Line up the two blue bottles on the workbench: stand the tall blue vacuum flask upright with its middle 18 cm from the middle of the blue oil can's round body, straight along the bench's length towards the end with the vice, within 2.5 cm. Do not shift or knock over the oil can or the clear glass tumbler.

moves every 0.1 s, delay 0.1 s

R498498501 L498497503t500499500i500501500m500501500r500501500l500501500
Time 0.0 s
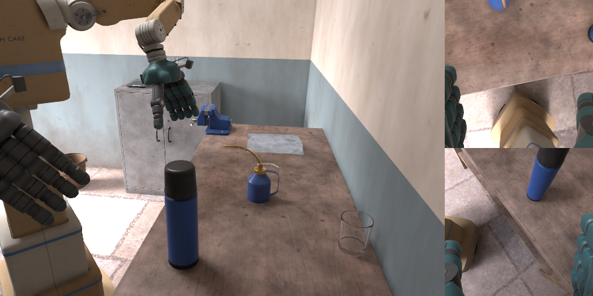C522 R416571390545582536570494429157t500404681i543593684m514593684r486593684l457593684e327546416 L461576510524595481468489406157t500597680i543407683m514407683r486407683l457407683e450486601

L499497499499502499500t500494500i500506500m500506500r500506500l500506500
L501498493498505499500t500488500i500512500m500512500r500512500l500512500
L503499486497508498500t500488500i500512500m500512500r500512500l500512500
L503499478495511497500t500490500i500511500m500511500r500511500l500511500
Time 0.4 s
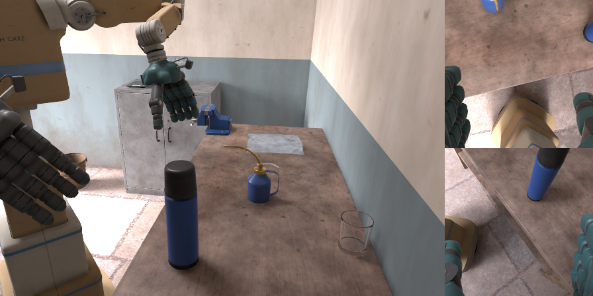C522 R416571390545582536570494429157t500404681i543593684m514593684r486593684l457593684e327546416 L462576507524594478464488408149t500589681i543415684m514415684r486415684l457415684e449492602

L503500471494514496500t500491499i500504500m500504500r500504500l500504500
L505500466495516495500t500497500i500504500m500504500r500504500l500504500
L505501462496516495500t500497500i500503500m500503500r500503500l500503500
L504502460496516495500i500501500m500501500r500501500l500501500
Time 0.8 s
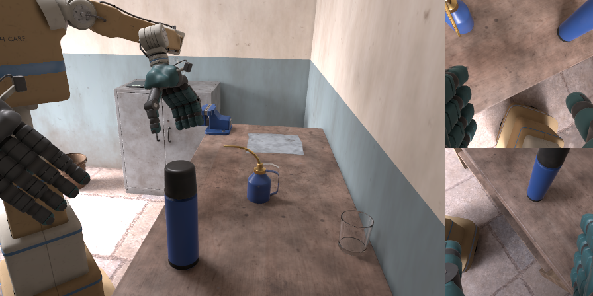C522 R416571390545582536570494429157t500404681i543593684m514593684r486593684l457593684e327546416 L465577493523591466444484419132t500580681i543423684m514423684r486423684l457423684e447523599

L503502459497516495500t500489502i500504501m500504501r500504501l500504501
L504502459497516494500t500500499i500499500m500499500r500499500l500499500
L504502458497516493500t500493501i500503500m500503500r500503500l500503500
L504503457498516493500t500502498i500500499m500500499r500500499l500500499
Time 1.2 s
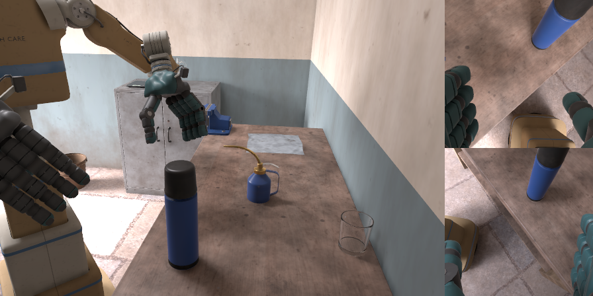C522 R416571389545582536570494428157t500404681i543593684m514593684r486593684l457593684e327546416 L467579475520588457424486436126t500576681i543425684m514425684r486425684l457425684e442551581

L503502456499516493500t500496500i500501500m500501500r500501500l500501500
L503502455499516493500t500503499i500499500m500499500r500499500l500499500
L503502459499514493500i500499500m500499500r500499500l500499500
L503502465500512494500
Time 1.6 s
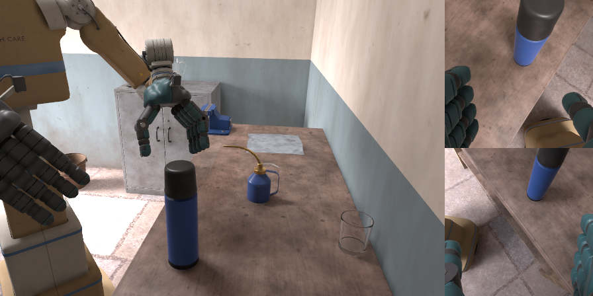C522 R416571389545582536570494428157t500404681i543593684m514593684r486593684l457593684e327547417 L469581455517586452410493457125t500576681i543425684m514425684r486425684l457425684e436565558

L502500473500510495500
L502499481499507496500
L501499490499503497500
hold
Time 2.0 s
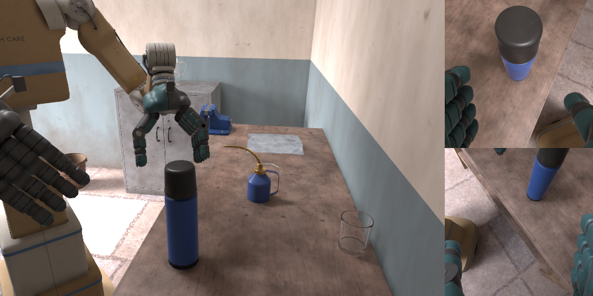C522 R416571389545582536570494428157t500404681i543593684m514593684r486593684l457593684e327547417 L470582444515585450405499470127t500578681i543425684m514425684r486425684l457425684e433568544

hold
hold
L499498500
hold
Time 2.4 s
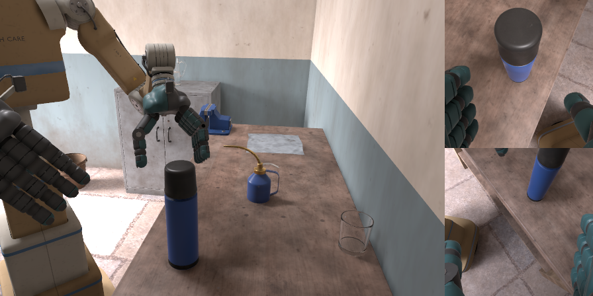C522 R416571390545582536570494429157t500404681i543593684m514593684r486593684l457593684e327547417 L470582444516585450405500470127t500578681i543425684m514425684r486425684l457425684e432568543

hold
L498496501
L497496501
hold
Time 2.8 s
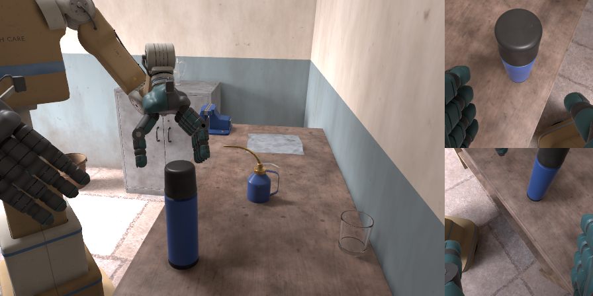C522 R416571390545582536570494429157t500404681i543593684m514593684r486593684l457593684e327547417 L470581444516585449405500470127t500578681i543425684m514425684r486425684l457425684e432568543

hold
hold
L502502493t500495500i500505500m500505500r500505500l500505500
L505507484t500489500i500510500m500510500r500510500l500510500
L507511476t500489500i500511500m500511500r500511500l500511500
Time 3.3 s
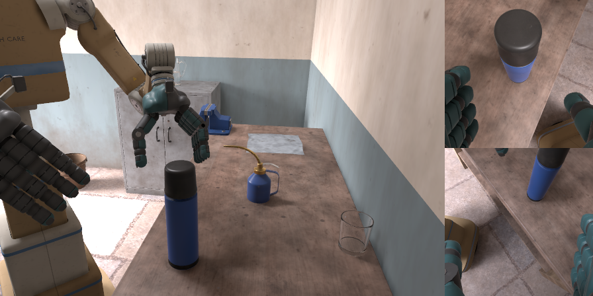C522 R416571390545582536570494429157t500404681i543593684m514593684r486593684l457593684e327547417 L470582443516585449405500470126t500577681i543426684m514426684r486426684l457426684e432568542

L508515471t500489500i500511500m500511500r500511500l500511500
L509517470t500497500i500501500m500501500r500501500l500501500
L508519472t500487500i500504500m500504500r500504500l500504500
L506518476t500497500
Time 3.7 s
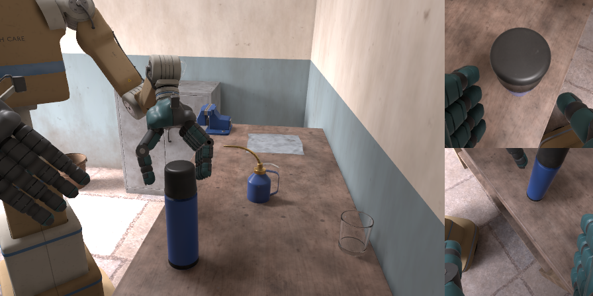C522 R416571389545582536570494428157t500404681i543593684m514593684r486593684l457593684e327547417 L475589431515585450405499470104t500567681i543437684m514437684r486437684l457437684e429568531

L504515480t500492500
L503510486499500499500t500483499i500509500m500509500r500509500l500509500
L501506491t500498500i500501500m500501500r500501500l500501500
L500503496t500504500
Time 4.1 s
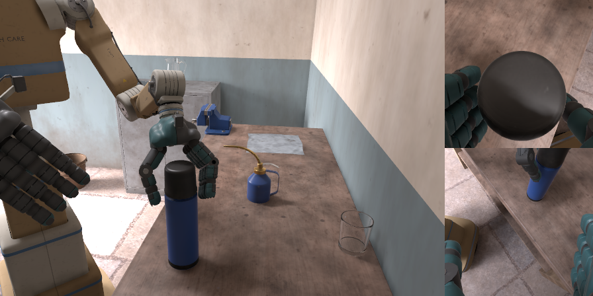C522 R416571390545582536570494428157t500404681i543593684m514593684r486593684l457593684e327547417 L478596422515585450405500470093t500559681i543441684m514441684r486441684l457441684e427568523

hold
L498498501
hold
hold
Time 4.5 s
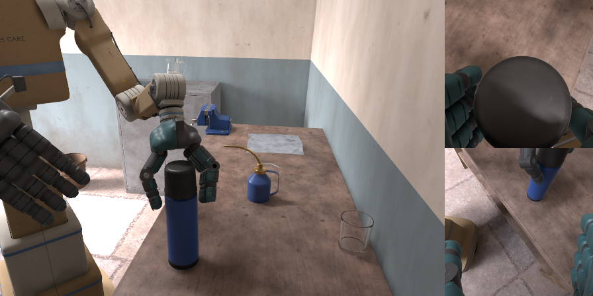C522 R416571390545582536570494429157t500404681i543593684m514593684r486593684l457593684e327547417 L478598420516585449405500470095t500561681i543441684m514441684r486441684l457441684e426568522

hold
Lt500495500i500505500m500505500r500505500l500505500
Lt500489500i500510500m500510500r500510500l500510500
Lt500489500i500511500m500511500r500511500l500511500
Lt500489500i500511500m500511500r500511500l500511500
Lt500488500i500512500m500512500r500512500l500512500
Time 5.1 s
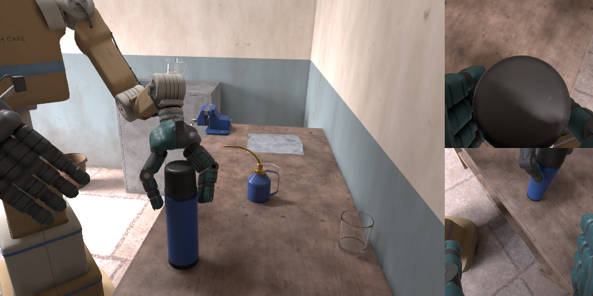C522 R416571390545582536570494429157t500404681i543593684m514593684r486593684l457593684e327547417 L478598420516585449405500470082t500555681i543448684m514448684r486448684l457448684e426568522

Lt500488500i500512500m500512500r500512500l500512500
Lt500501500i500513500m500513500r500513500l500513500
Lt500495499i500502499m500501499r500501499l500502499
Lt500482496i500505498m500503498r500503498l500505498
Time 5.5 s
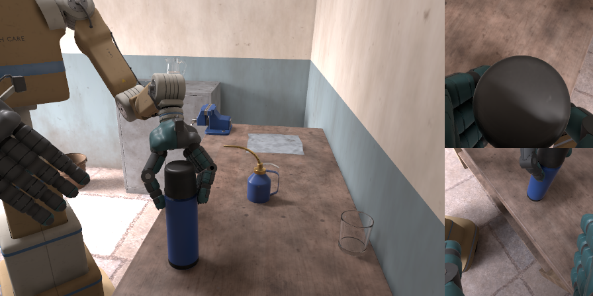C522 R416571390545582536570494429157t500404681i543593684m514593684r486593684l457593684e327547417 L478598420516585449405500470066t500550681i543459684m514459684r486459684l457459684e426568522

Lt500468493i500508497m500505498r500505498l500508497
L498495500t500468493i500511498m500509498r500509498l500511498
L499489501t500470493m500512498r500512498
L499480502i500513498m500513498r500513498l500513498
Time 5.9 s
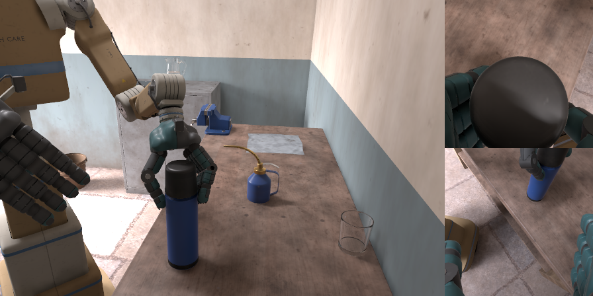C522 R416571390545582536570494429157t500404681i543593684m514593684r486593684l457593684e327547417 L478598421516585450405500470064t500547680i543458683m514458684r486458684l457458683e426568522

L499473504500499499500
L498473514500496500500
L498480529500492500500
L498490543500488500500
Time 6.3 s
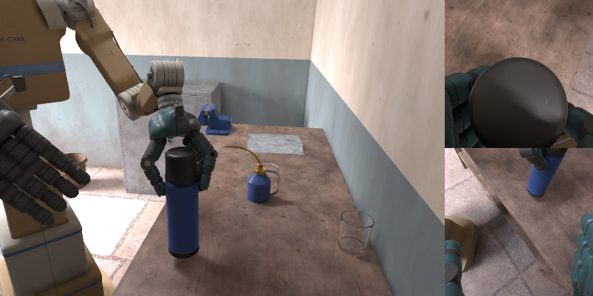C522 R416571389544582537570494429157t500404681i543593684m514593684r486593684l457593684e327547417 L478589423517585450406500467064t500547680i543458684m514458684r486458684l457458684e429566523

L498495550500486500500
L497497552500485500500
L496497552500485500500
L496498552501484500500
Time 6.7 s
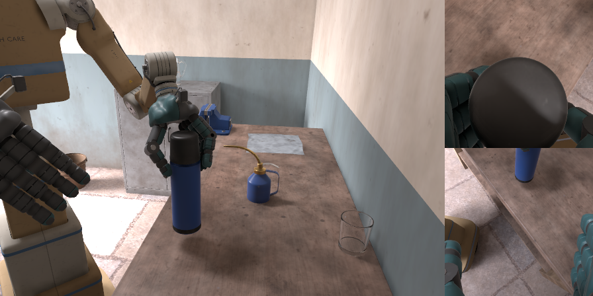C522 R416571390544582537570494429157t500404681i543593684m514593684r486593684l457593684e327547417 L478586443527584454414500449064t500547680i543458684m514458684r486458684l457458684e428571540

L497498552501484501500
L498499552501484501500
L498499553501483500500
L498500551501483500500
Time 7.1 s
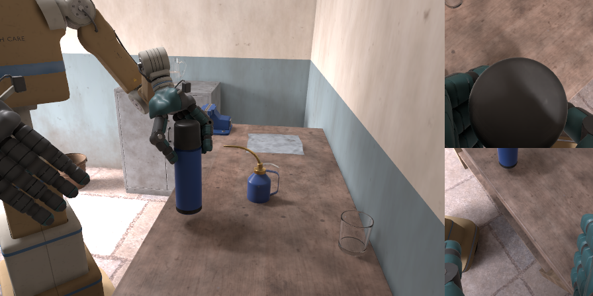C522 R416571390544582537570494429157t500404681i543593684m514593684r486593684l457593684e327547417 L477586465537585462428500430064t500547680i543458684m514458684r486458684l457458684e428570560

L499499548501482500500
L500499544500482500500
L500499540500482500500
L500499536501482500500
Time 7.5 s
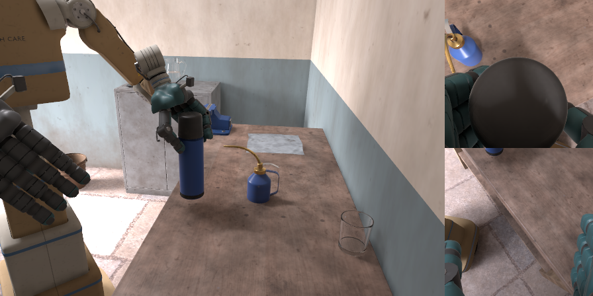C522 R416571390544582537570494429157t500404681i543593684m514593684r486593684l457593684e327546416 L477587486546585472449499414064t500547680i543458684m514458684r486458684l457458684e428565578

L501498533501482500500
L502497531501482500500
L503498530501482500500
L505498528501482500500
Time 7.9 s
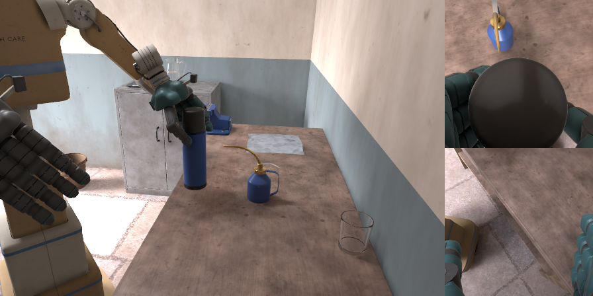C522 R416571390544582537570494429157t500404681i543593684m514593684r486593684l457593684e327546416 L478587501551585485473499404064t500547680i543458684m514458684r486458684l457458684e429560587

L506497527501482500500
L508497527501482500500
L511497527501482500500
L516497528500483500500
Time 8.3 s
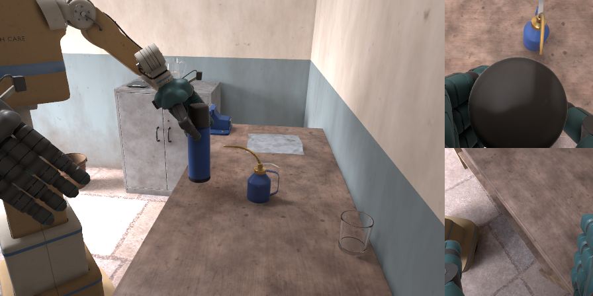C522 R416571390545582536570494429157t500404681i543593684m514593684r486593684l457593684e327546416 L481587513553585500500500400064t500547680i543458684m514458684r486458684l457458684e432555591

L523497531500483499500
L531497532501485500500
L538497530501490500500
L543496526
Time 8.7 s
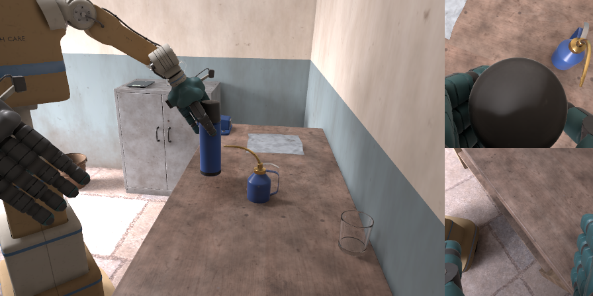C522 R416571390545582536570494429157t500404681i543593684m514593684r486593684l457593684e327546416 L492588526551585513525500403064t500547680i543458684m514458684r486458684l457458684e439541597

L545496522
L546494519500502499500
L547494517500504499500
L544494515500504499500
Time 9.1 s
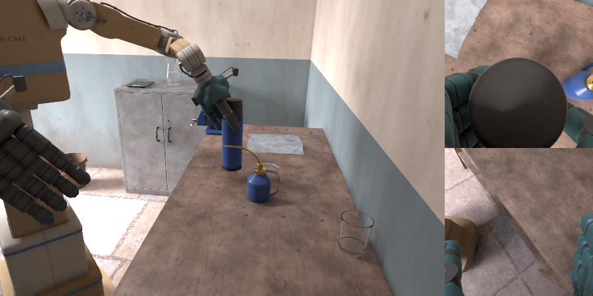C522 R416571390545582536570494429157t500404681i543593684m514593684r486593684l457593684e326546416 L512587535550585515528500404064t500547680i543458684m514457684r486458684l457458684e445524602

L539495513500504499500
L530500510500504499500
L519507508500503499500
L508511504
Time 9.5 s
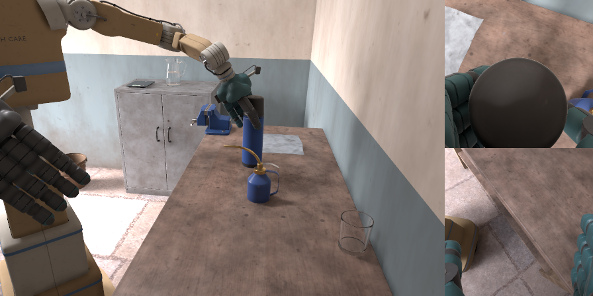C522 R416571390545582536570494429157t500404681i543593684m514593684r486593684l457593684e326547416 L530587541551585512524500403064t500547680i543458684m514457684r486458684l457458684e447520600

L502510501
L498506500
hold
hold
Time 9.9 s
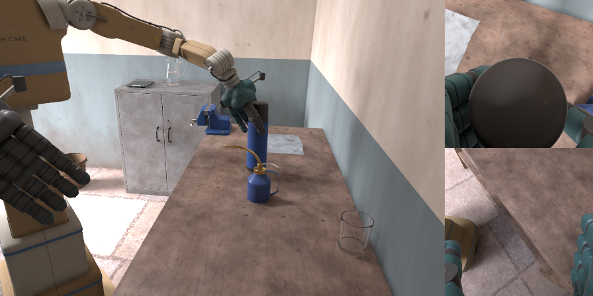C522 R416571390545582536570494429157t500404681i543593684m514593684r486593684l457593684e326547416 L534592542551585512522500403064t500547680i543458684m514457684r486458684l457458684e446526599

hold
hold
hold
L497496502
hold
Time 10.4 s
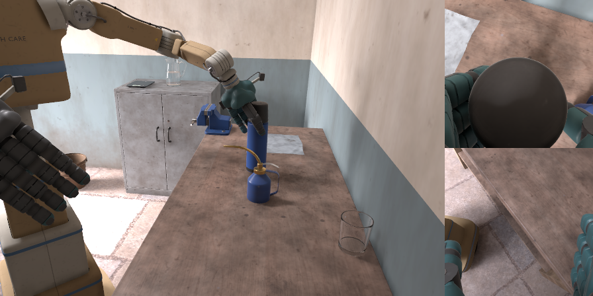C522 R416571390544582536570494429157t500404681i543593684m514593684r486593684l457593684e326547416 L533592542552585512522500402064t500547680i543458684m514457684r486458684l457458684e446526599

hold
hold
L499497501
L499500501
L499502501
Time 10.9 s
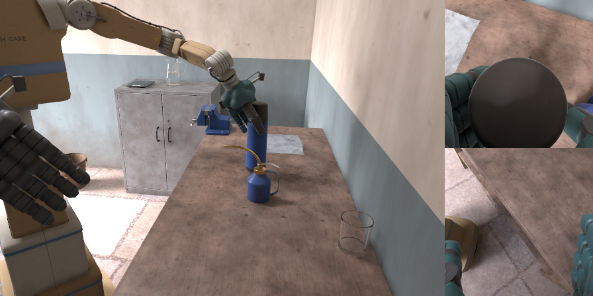C522 R416571390544582536570494429157t500404681i543593684m514593684r486593684l457593684e326547416 L533592543552585512522500402064t500547680i543458684m514457684r486458684l457458684e446526599

L499502501
L499501501
L499502501
L500502501
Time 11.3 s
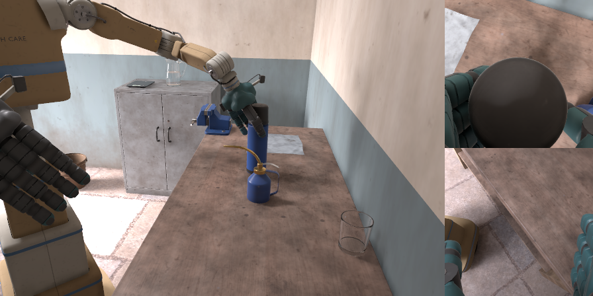C522 R416571390544582536570494429157t500404681i543593684m514593684r486593684l457593684e326547416 L534595543552585512522500402064t500547680i543458684m514457684r486458684l457458684e445528599

L499502501
L498502500
L498502500
L497497501
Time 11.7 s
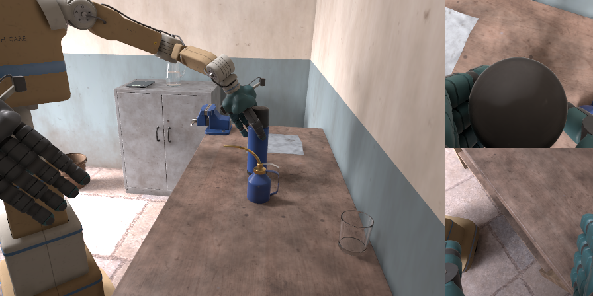C522 R416571390544582536570494429157t500404681i543593684m514593684r486593684l457593684e326547416 L534597543552585512522500402064t500547680i543458684m514457684r486458684l457458684e445531598

hold
hold
hold
hold
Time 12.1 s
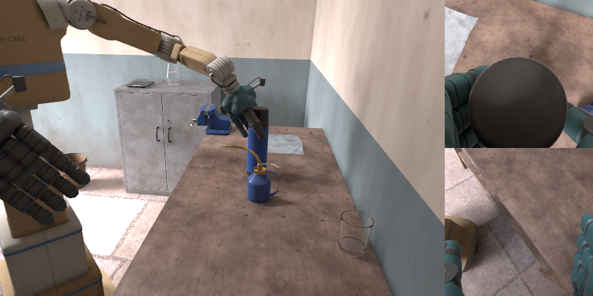C522 R416571390544582536570494429157t500404681i543593684m514593684r486593684l457593684e326546416 L534597543552585512522500402064t500547680i543458684m514457684r486458684l457458684e445531598

hold
L499498501t500476495i500511498m500512498r500512498l500511498
Lt500490498i500505499m500505499r500505499l500505499
Lt500501500i500499500m500499500r500499500l500499500
Lt500501500
Lt500501500i500498500m500498500r500498500l500498500
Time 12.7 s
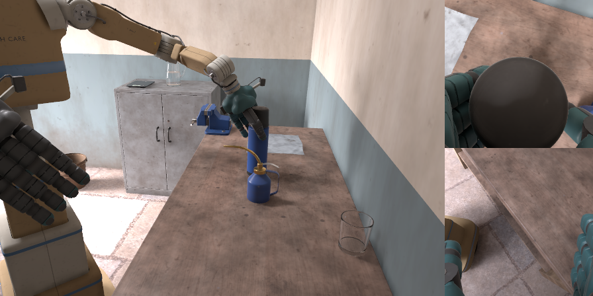C522 R416571390545582536570494429157t500404681i543593684m514593684r486593684l457593684e326547416 L534597543552585512522500402067t500549680i543457684m514457684r486457684l457457684e445531598

Lt500501500i500497500m500497500r500497500l500498500
Lt500504500i500495500m500494500r500494500l500495500
Lt500510500i500490500m500488500r500489500l500490500
Lt500516500i500487500m500487500r500487500l500487500
L498497500t500510501
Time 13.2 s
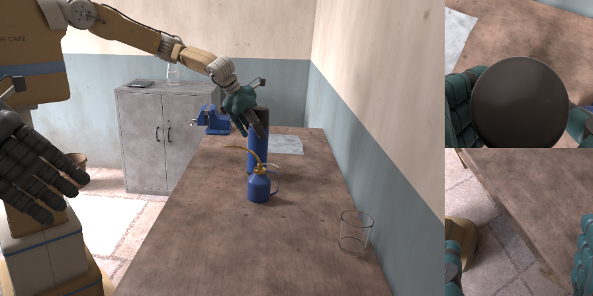C522 R416571390544582536570494429157t500404681i543593684m514593684r486593684l457593684e326547416 L534597543552585512522500403076t500553680i543451684m514451684r486451684l457451684e445531598

hold
Lt500501500
L498497501
L493494500
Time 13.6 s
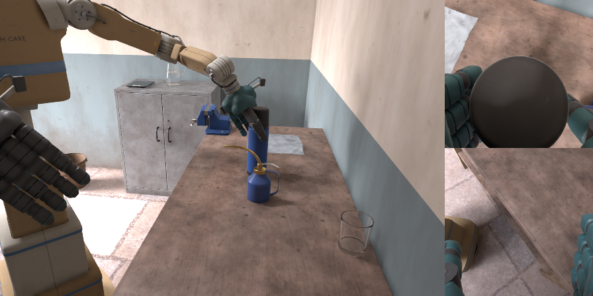C522 R416571390544582536570494429157t500404681i543593684m514593684r486593684l457593684e326546416 L534597543552585512522500402095t500562680i543442684m514442684r486442684l457442684e445531598

L486489498
L477482496
L470476495
L463470494
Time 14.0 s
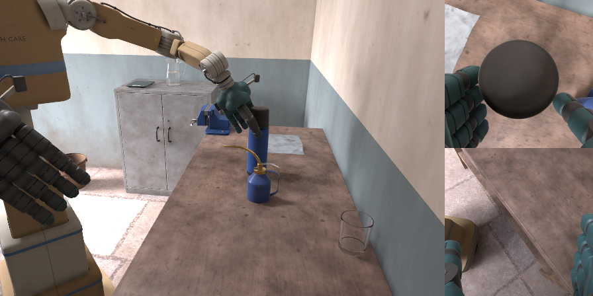C522 R416571390544582537570494429157t500404681i543593684m514593684r486593684l457593684e326546416 L527592541552585512522500402095t500562680i543441684m514441684r486441684l457441684e445527601

L459467493
L460469493
L465473495
L473479497
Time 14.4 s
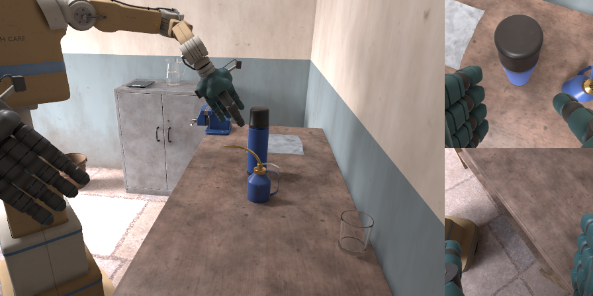C522 R415571390544582537570494429157t500404681i543593684m514593684r486593684l457593684e326546416 L511581537553584511522499402095t500562680i543441684m514441684r486441684l457441684e447507605

L480483499
L488489500
hold
hold
